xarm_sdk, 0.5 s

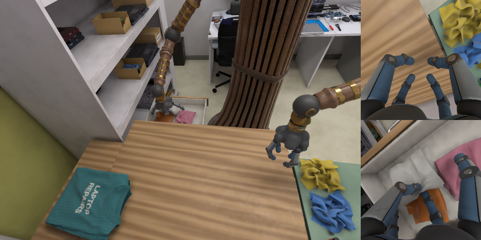R 515 -315 730, -25 -19 -95, 61 73 -30, 0, tips 0 -12 178, 116 0 177, 0 8 179, -121 0 176. L 445 479 927, 12 7 -99, -76 64 -5, 55, tips 0 37 179, 37 0 179, 0 -37 179, -37 0 179. Base. Camera 1010 542 1699, -38 -55 -74, -74 66 -11
right.set_servo_cartesian([515.3, -314.5, 730.2, -162.2, -4.1, 139.1])
right.set_gripper_position(1)
right.move_thumb(0.0, -11.6, 178.2)
right.move_index(115.5, 0.1, 177.1)
right.move_middle(0.3, 8.2, 178.9)
right.move_ring(-120.6, -0.1, 175.5)
left.set_servo_cartesian([445.4, 478.5, 926.8, -177.3, 7.6, -129.7])
left.set_gripper_position(239)
left.move_thumb(0.0, 37.3, 178.6)
left.move_index(36.8, 0.2, 178.8)
left.move_middle(-0.1, -37.2, 178.8)
left.move_ring(-36.9, -0.1, 179.1)
base.move(0.0, 0.0, 0.0)

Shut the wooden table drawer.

right.set_gripper_position(145)
right.move_thumb(0.0, -32.6, 179.1)
right.move_index(115.9, 0.1, 177.1)
right.move_middle(0.3, 21.4, 180.7)
right.move_ring(-120.4, -0.1, 175.7)
left.set_servo_cartesian([445.5, 478.4, 926.8, -177.3, 7.6, -129.7])
left.move_index(36.7, 0.1, 178.8)
left.move_middle(-0.2, -37.2, 178.8)
left.move_ring(-36.8, -0.1, 179.2)
